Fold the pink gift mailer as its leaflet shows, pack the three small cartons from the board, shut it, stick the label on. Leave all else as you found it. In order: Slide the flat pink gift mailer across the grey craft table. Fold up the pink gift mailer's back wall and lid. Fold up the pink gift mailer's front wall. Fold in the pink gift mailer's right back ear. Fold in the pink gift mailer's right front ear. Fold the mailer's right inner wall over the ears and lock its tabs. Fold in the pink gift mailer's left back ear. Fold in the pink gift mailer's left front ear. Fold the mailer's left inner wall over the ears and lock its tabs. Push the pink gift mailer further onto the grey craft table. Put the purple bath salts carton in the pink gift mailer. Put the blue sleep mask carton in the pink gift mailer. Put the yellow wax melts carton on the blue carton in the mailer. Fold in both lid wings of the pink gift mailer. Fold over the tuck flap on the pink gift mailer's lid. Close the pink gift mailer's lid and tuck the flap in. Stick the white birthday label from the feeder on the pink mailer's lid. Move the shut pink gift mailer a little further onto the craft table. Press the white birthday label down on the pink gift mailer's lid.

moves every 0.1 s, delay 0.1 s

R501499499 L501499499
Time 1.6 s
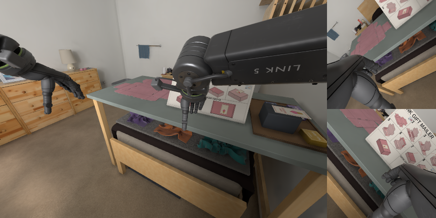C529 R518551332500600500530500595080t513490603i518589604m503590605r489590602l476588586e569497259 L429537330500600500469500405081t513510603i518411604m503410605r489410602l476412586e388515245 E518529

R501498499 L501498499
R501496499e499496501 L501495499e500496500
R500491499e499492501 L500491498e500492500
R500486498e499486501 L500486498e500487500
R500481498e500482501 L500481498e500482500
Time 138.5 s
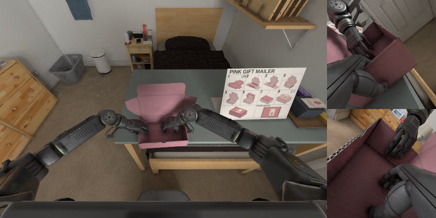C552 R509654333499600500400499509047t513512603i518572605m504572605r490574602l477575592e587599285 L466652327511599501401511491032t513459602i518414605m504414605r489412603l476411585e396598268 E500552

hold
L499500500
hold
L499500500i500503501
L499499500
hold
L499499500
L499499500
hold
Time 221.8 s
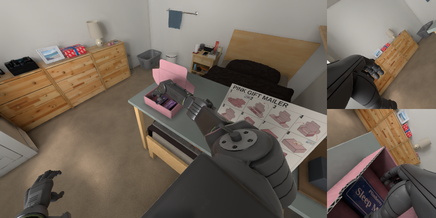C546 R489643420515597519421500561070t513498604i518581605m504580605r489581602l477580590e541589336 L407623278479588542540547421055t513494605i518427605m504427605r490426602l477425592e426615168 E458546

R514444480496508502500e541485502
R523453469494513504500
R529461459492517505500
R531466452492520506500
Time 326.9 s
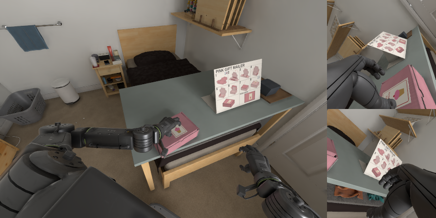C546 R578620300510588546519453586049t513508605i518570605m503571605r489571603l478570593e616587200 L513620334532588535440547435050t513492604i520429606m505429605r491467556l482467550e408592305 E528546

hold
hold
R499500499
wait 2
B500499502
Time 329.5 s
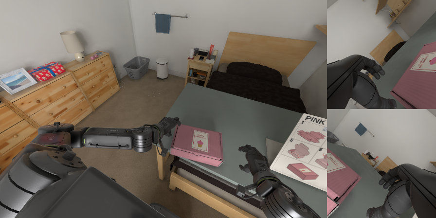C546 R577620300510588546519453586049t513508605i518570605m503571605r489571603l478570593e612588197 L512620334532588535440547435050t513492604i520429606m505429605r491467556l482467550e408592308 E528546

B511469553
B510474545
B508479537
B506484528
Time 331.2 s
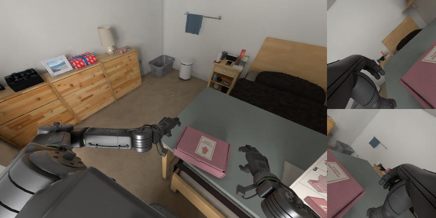C546 R577621299508589546519454587049t513508605i518570605m503571605r489571603l478570593e616587199 L512621334533588533440547435050t513492604i520429606m505429605r491467556l482467550e407591305 E528546

R505537475499493524500 L479537491480508488500
R505539474499493525500 L479539491479508488500
R504541475498494524500 L480541491479508488500
R500544482498495518500 L487545491483507490500
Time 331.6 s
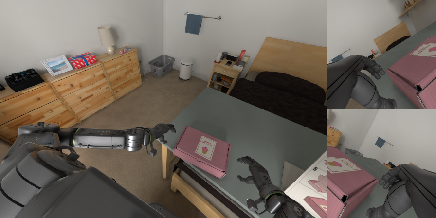C546 R578634292479587544524461589049t513508605i518570605m503571605r489571603l478570593e616582188 L506634330548588508440539430050t513492604i520429606m505429605r491467556l482467550e399585299 E528546

R494546490499497512500 L495547490489505493500
R489539498 L505540490
R486528503500499503500 L511528490497501499500
R486515505 L512515491499500500500
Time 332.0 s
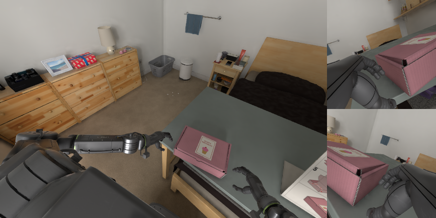C546 R577647288466584542526465590049t513508605i518570605m503571605r489571603l478570593e612588186 L504647327554584495439535429050t513492604i520429606m505429605r491467556l482467550e399590295 E528546

R488506505 L510506493
R491501504 L508502494
R493500503 L507500495
R495499502
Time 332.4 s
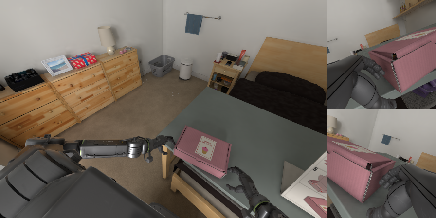C546 R573651290465584542526466590049t513508605i518570605m503571605r489571603l478570593e609593187 L508651325554584494439534428050t513492604i520429606m505429605r491467556l482467550e402595294 E528546

hold
R498499500i501501501 Li501500500
hold
hold
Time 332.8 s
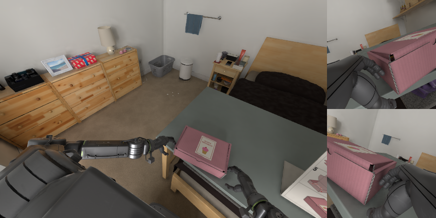C546 R572651291465584542526466590049t513508604i517569605m503571605r489571603l478570593e609593188 L509651325554584494440534428050t513492604i519430605m505429605r491467556l482467550e403596294 E528546

R499496501498500501500 L502496500498500501500i502499500
R499492503496500502500i502502500 L503492501496501502500
R500488505493500504500 L504487503493501503500
R501485505492499505500i502504500e519477519 L504484503492501504500i503497500
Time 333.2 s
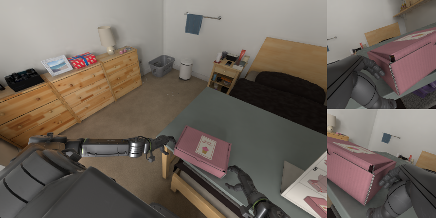C546 R572649291464584540527468591049t513508604i517568605m503571605r489571603l478570593e610592189 L509650325553584492439532427049t513492604i519432605m505429605r491467556l482467550e403595296 E528546

R501483505490499505500i503505500l499502499 L504482504490500505500
R502481506490499506500l499503499 L504481505489500506500i504496500
R503479508489499506500i503505500 L505480507489501506500i504495500
R504479509488499507500i504505500l499503499 L505479508488501507500e510472529
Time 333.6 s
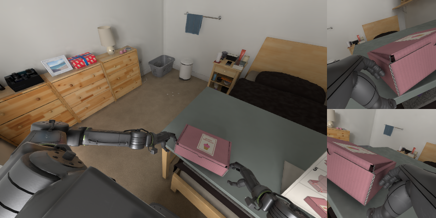C546 R573644293459586531529480594049t513508604i517569605m503571605r489571603l478570593e616585195 L510645327548586483438520424049t513492604i519432605m505429605r491467556l482467550e404588304 E528546

R504478511487499507500 L507478509487501507500i504495500e512472528
R504478512486499508500i504505500 L507478511486501507500i504495500
R505478514486499508500 L508478512486501507500i504495500
R506478515486499508500 L509478513485501507500i504495500
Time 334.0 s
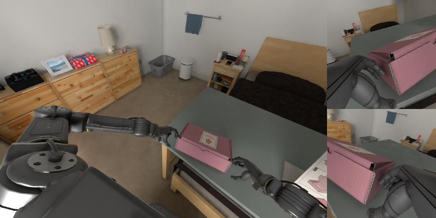C546 R575638296452586518530497595050t513508604i517571605m503571605r489571603l478570593e621577202 L512639330541586470437503422049t513492604i520430605m505429605r491467556l482467550e408579313 E528546

R506479516486499508500 L510478514485501507500i504495500
R506479517486499508500 L511479515485501507500
R507481518486499508500i503502501 L512480516486501507500
R507482519486499508500 L512482516486501507500
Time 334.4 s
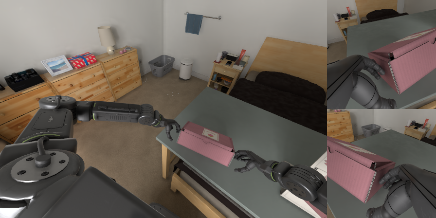C546 R578632300445584504530515594051t513508604i518572605m503571605r489571603l478570593e623571209 L514632335534583456438485423050t513492604i520428605m505429605r491467556l482467550e413573319 E528546

R507484519486499508500 L512483516486501507500
R507485518487499508500i503502500 L512485515486501507500
R506487518488499508500i503503500 L512487515487501506500
R506488517488499507500 L511488514488501506500
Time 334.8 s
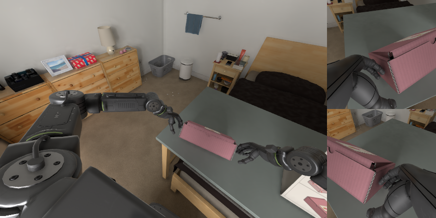C546 R581627306438578491528532591050t513508604i518570606m503571605r489571603l478570593e623568217 L517628340527578443440468427051t513492604i520428605m505429605r491467556l482467550e419572324 E528546

R505490516489499507500 L510490514489501505500i503498500
R505492515490499506500 L510491512490501504500i503498501
R504493513492499505500 L509493511491501504500
R503494511494499505500 L508494509493501503500
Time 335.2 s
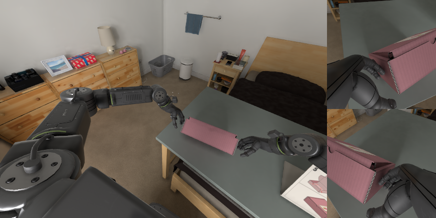C546 R583624311433571481525546585050t513508604i518570606m503571605r489571603l478570593e622568226 L520625345522571433442454432050t513492604i520429606m505429605r491467556l482467550e428571328 E528546

R501496508496499503500 L506496505495501502500
Ri503504499 L504497501
hold
R497498500500500501500
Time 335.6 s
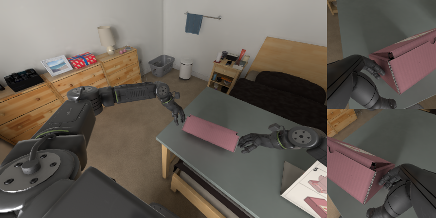C546 R584623313431569478523550583050t513508604i518570605m503571605r489571603l478570593e621568229 L521624347520569430443450434050t513492604i520430606m505429605r491467556l482467550e431571329 E528546

hold
Li503497499
hold
R496499498502499500500i504503501 L501500496501501499500
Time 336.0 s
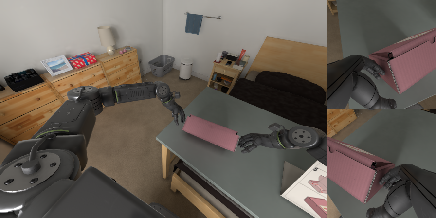C546 R584623313431569478524550583050t513508604i518571605m503571605r489571603l478570593e621568229 L521624347520569430444450434050t513492604i520429605m505429605r491467556l482467550e431571329 E528546

R494500495504499499500 L499500493503501498500
R492502491506499498500e503498491 L496501489506501496500
R490503488508499497500 L495502486507501495500e485498495
R489504486509499496500 L494504484509500494500
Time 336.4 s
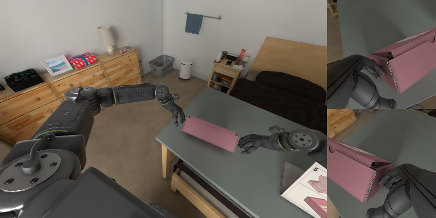C546 R583624311433572481525545586050t513508604i518571605m503571605r489571603l478570593e622567226 L520624345521572434442455432050t513492604i520429605m505429605r491467556l482467550e428571328 E528546

R488505484511499495500i503502500 L493505482510500494500
R488507483512499494500 L492507480511501493500
R487509482513499494500 L492508480512501493500
R487510482513499494500 L492510480512501492500
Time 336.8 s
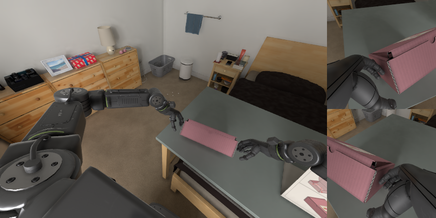C546 R581626307437577489527535590051t513508604i518572605m503571605r489571603l477570593e623567221 L518626341526577442440465428050t513492604i520429605m505429605r491467556l482467550e423571326 E528546

R487512482514499494500i503501500l500502499 L492512480513501492500i504499501
R488513483514499493500l499503499 L493513481514501491500
R488514484515499493500 L493514482514501491500
R489516486515499493500i503501501l499503499 L494516484514501491500
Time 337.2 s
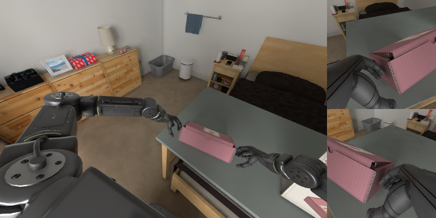C546 R579630302444583501530519594050t513508604i518571605m503571605r489571603l478570593e623568213 L515631336532583454438481424050t513492604i520430606m505429605r491467556l482467550e416572322 E528546

R490517487515499493500 L495517485514501491500i503497500
R491518490515499493500 L496518487515501492500
R492519492515499493500i502503500 L498519489515501492500
R493519494515499493500i502504500 L499519492514502492500i502495500
